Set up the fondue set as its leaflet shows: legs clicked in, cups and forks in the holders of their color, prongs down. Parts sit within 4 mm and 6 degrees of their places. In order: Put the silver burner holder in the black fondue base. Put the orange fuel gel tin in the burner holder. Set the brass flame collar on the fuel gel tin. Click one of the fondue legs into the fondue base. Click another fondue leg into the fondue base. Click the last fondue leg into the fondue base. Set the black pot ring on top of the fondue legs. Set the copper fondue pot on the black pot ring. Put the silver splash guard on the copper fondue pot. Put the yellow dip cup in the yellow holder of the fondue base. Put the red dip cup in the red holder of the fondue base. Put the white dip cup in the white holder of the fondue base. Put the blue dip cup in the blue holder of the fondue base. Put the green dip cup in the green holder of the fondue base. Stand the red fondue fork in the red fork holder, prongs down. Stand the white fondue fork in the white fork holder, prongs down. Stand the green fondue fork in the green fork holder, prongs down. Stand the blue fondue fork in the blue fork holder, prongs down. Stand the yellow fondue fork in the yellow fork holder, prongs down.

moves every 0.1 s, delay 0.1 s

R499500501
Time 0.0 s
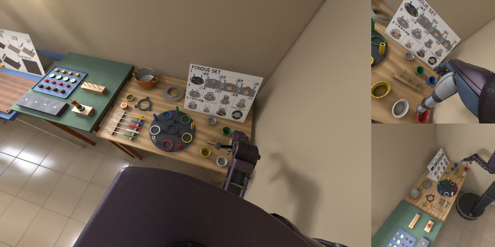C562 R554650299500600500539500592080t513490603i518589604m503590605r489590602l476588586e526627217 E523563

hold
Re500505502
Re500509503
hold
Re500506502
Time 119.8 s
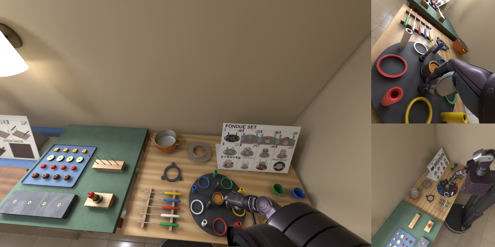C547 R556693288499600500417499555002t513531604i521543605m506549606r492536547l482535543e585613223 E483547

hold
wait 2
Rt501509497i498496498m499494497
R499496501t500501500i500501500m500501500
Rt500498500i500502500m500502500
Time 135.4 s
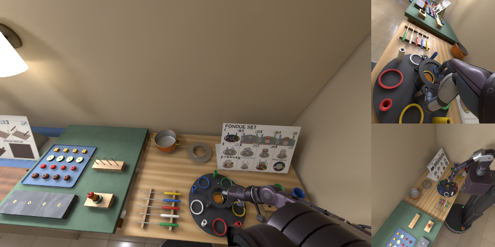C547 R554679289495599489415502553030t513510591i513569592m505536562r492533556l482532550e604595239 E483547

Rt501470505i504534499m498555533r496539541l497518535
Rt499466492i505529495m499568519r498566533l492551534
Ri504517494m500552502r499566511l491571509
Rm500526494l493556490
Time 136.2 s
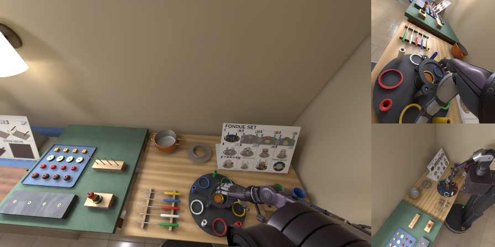C547 R554679289495599489415502553080t513469589i518610590m503609591r490607590l474602574e604595239 E483547

R507479511503512503500t500511509i500489509m500489509r500487509l502489509
R513480519504516504500t500509505i500487508m500488507r500486506l501490507
R519485527505518504500t500505503i500487507m500488505r500488504l500488507
R521490530505519503500t500504502i500485505m500487503r500488503l500490505
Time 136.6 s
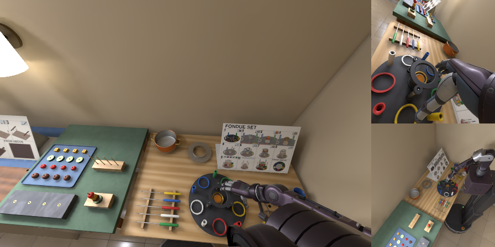C547 R557672293491599493423497564080t513480598i518597600m503597602r490595600l477589585e606591236 E483547

R522494531506518502500t500505503i500487502m500489501r500488501l500490504
R522497532506518502500t500507504i500490501m500487501r500487500l500490502
R522499532506518502500t500507503i500488500m500487500r500489500l500492501
R521500531506518502500t500512503i500488500m500488500r500490500
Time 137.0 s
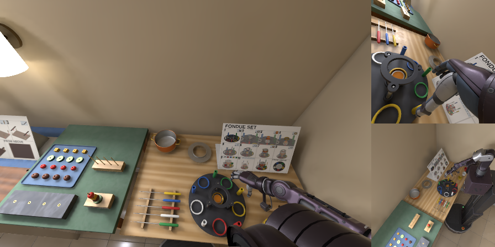C547 R564670303487599502439490578080t513485601i518581605m503583605r490581602l477577591e605592234 E483547

R519502528506517501500t500511502i500495500m500495500r500495500
R516504524505515500500t500514501i500496500m500495500r500496500
R511506517504511500500t500512500
R506507511503508500500t500511500r500499500
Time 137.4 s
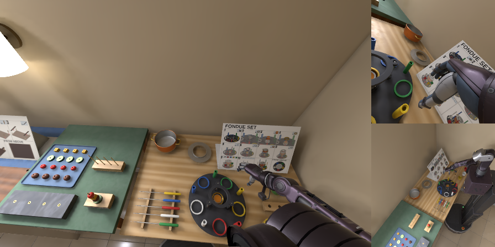C547 R573670315486598513459483589061t513497605i518570605m503571605r490570602l477570591e602598234 E483547

R502506505502505500500t500504500i500496500m500498500
Rt501516499i500490499m500495500
Rt500504500i500498500m500499500
Rt500501500i500503500m500501500
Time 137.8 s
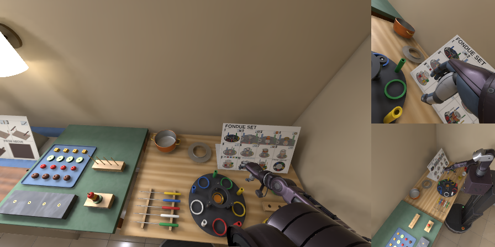C547 R575673319487598518468479592043t513510605i518565605m503567605r490568602l477570591e599602233 E483547

Rm500503500
Rt500496500
hold
B500501506
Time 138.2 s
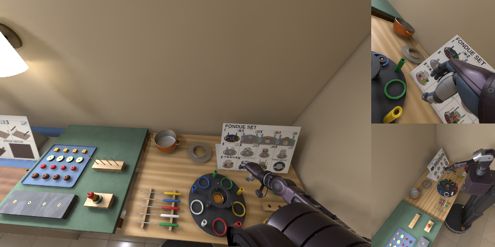C547 R575673319487598518468479592044t513511605i518568605m503568605r490568602l477570591e599602233 E483547

B500503518
B501506531
B501508544
B501510555
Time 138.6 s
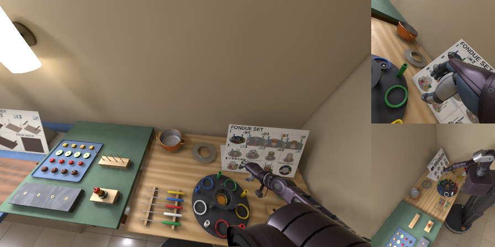C547 R575673319487598518468479592045t513510605i518568605m503568605r490568602l477570591e599602232 E483547

B501512564
B502513571
B502514577
B501515581
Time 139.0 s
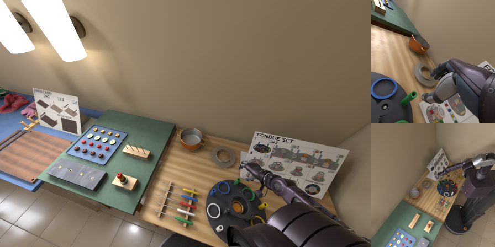C547 R575673319487598518468479592045t513510605i518568605m503568605r490568602l477570591e600602231 E483547

B501515581
B501515580
B502514576
B502513570
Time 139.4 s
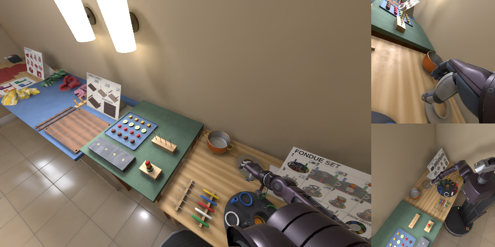C547 R575673319487598518468479592045t513510605i518568605m503568605r490568602l477570591e600602231 E483547

B501511563
B501510554
B501508542
B501506530
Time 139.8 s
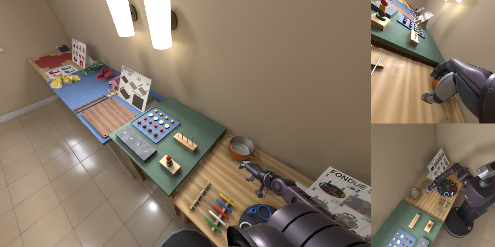C547 R576673318487598518468479592045t513510605i518568605m503568605r490568602l477570591e599602233 E483547

B500503517
hold
hold
hold
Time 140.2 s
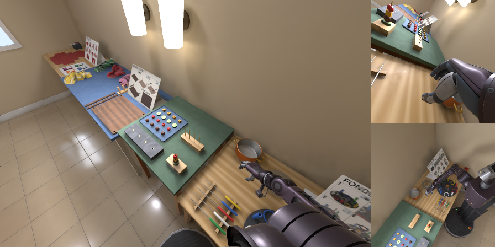C547 R576673319487598518468479592045t513510605i518568605m503568605r490568602l477570591e599602233 E483547

hold
hold
R501493505501504500500
R505488510503509500500
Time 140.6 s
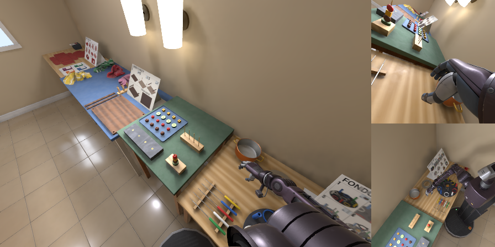C547 R576672319487598518468479592045t513510605i518568605m503568605r490568602l477570591e599602233 E483547

R511490519505514500500
R516496526506517499500
R519502532506518499500
R520506534506519499500
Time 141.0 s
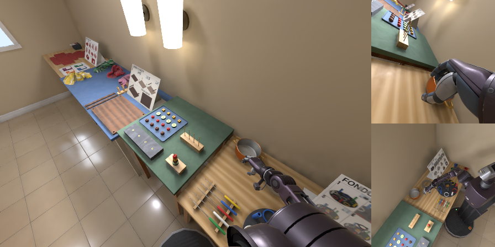C547 R580669325491596525483474595045t513510605i518568605m503568605r490568602l477570591e592609231 E483547

R519509533506519498500
R519511532506520498500
R518512531506519497500
R517513530506518497500
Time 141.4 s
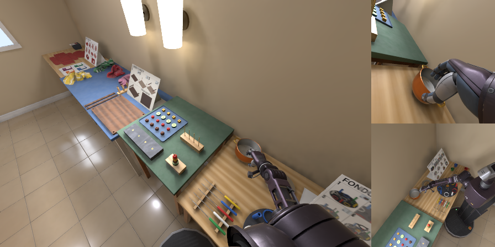C547 R589673339500594534510466593045t513510605i518568605m503568605r490568602l477570591e578621238 E483547

R514514525505516497500
R510515519504514497500
R506513512503511497500
R502511506502507498500
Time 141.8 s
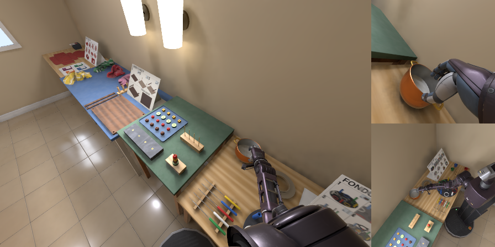C547 R595678348511592539527460588045t513510605i518568605m503568605r490568602l477570591e565628249 E483547

R500506502
R499502500501501499500
hold
hold
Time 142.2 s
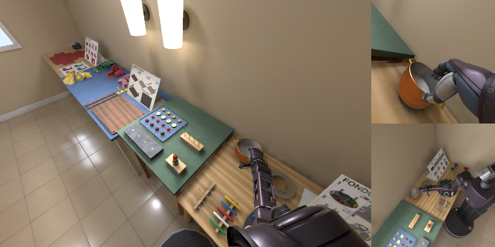C547 R596681349514591540530458586045t513510605i518568605m503568605r490568602l477570591e561629253 E483547

hold
hold
R499511500
R499522499500501500500
R500527499
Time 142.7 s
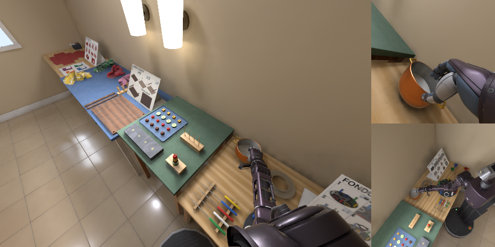C547 R596683349514591540530458586045t513510605i518568605m503568605r490568602l477570591e561629253 E483547

R499524499
R499519499
R499514499
R500507500
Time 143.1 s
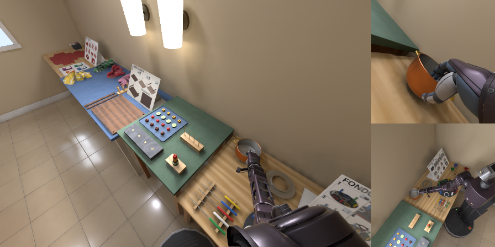C547 R596692349514591540531458585045t513510605i518568605m503568605r490568602l477570591e563628258 E483547

hold
hold
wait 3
R498499499
hold
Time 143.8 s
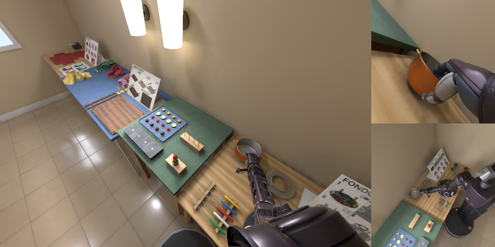C547 R596693349514591540531458585045t513510605i518568605m503568605r490568602l477570591e564627259 E483547

hold
R499499499
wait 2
Rt500505500i500495500m500495500r500495500l500494500
hold
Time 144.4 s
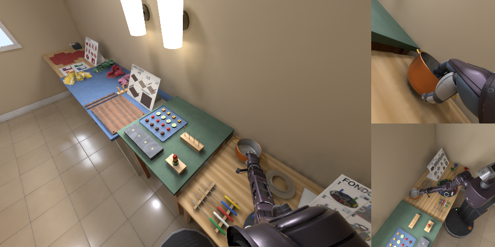C547 R596693349514591540531458585045t513510605i518568605m503568605r490568602l477570591e564628259 E483547

Rt500505500i500495500r500495500l500494500
Rt500505500i500495500m500495500r500495500l500494500
Rt500504500i500495500m500495500r500495500l500494500
Rt500504500i500495500r500495500l500497500
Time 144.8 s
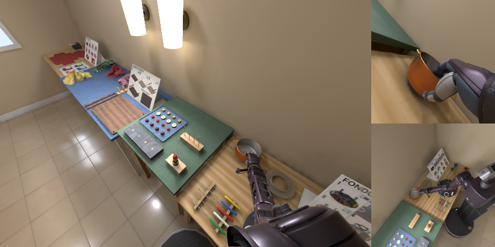C547 R596693349514591540531458585034t513516605i518562605m503563605r490563602l477563591e564628259 E483547

Rt500504500i500495500m500495500r500495500l501500500
Rt500505500i500495500m500495500r500495500l500501500
Rt500505500i500495500r500495500
Rt500505500i500495500m500495500r500495500
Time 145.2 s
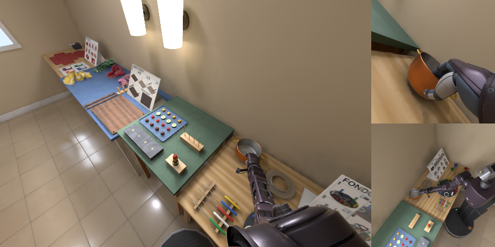C547 R596693349514591540531458585023t513520605i518556605m503556605r490556602l477562591e564628259 E483547

Rt500505500i500495500m500495500r500495500
Rt499505500i500495500r500495500
Rt499505500i500494500m500495500r500495500
Rt500505500i500494500m500495500r500499500
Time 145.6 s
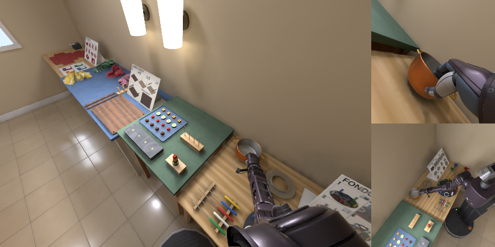C547 R596693349514591540531458585013t513525605i518551606m503551605r490551602l477562591e564628259 E483547

Rt500505500i500494500m500495500
Rt500505500i500498500m500495500
Ri500499499m500495500
Rt501514494i499490496m500498498r500498499l500499500
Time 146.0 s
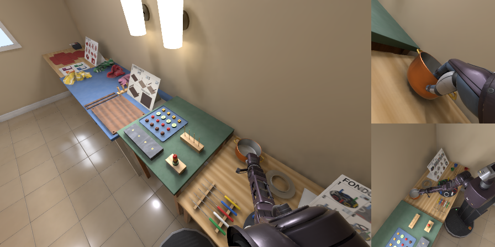C547 R596693349514591540531458585003t513530605i518546607m503545605r490550603l477562591e564628259 E483547

Rt503526487i498483493m500494496r500496498l500498500
Rt505534479i498479489m501490493r500494498
R499491500500499500500t505532480i497480490l500498500
R499477499t505533480m501491495l500498500
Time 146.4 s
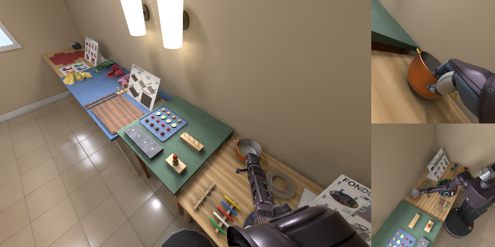C547 R596694349514591539531458585000t513533604i521543605m503544605r490549602l477561591e564628259 E483547

R499460494501497499500l500498500
R498448484502495499500l500498500
R497444470502493499500
R496450458502493499500
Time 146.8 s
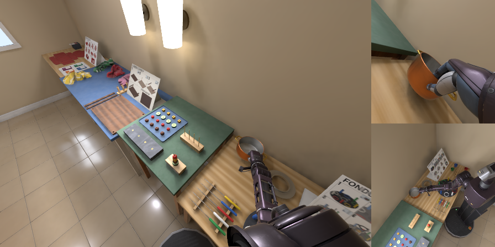C547 R595682346513591539528459587000t513533604i518544605m504544604r489548602l477559591e563629249 E483547

R495460450502492500500
R494469445502492500500
R494473443502492500500
R494475442502493500500r501496498l501498500e519467441
